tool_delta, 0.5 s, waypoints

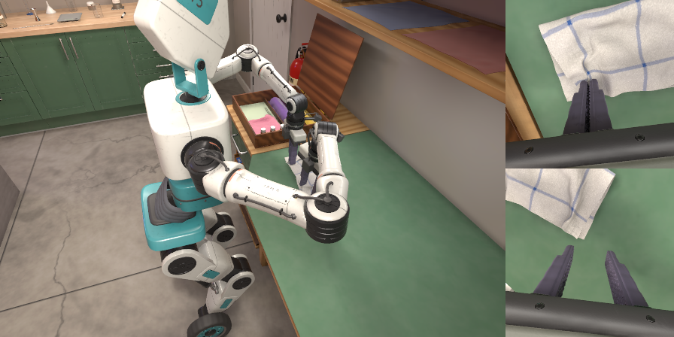R 183 735 738, -5 99 15, 50 15 -85, 50. L 153 797 962, 1 100 -2, 23 -2 -97, 2. Base. Camera 812, -1 66 75, 100 1 0

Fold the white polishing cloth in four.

R500500500 L500490504499500500523 B500500500
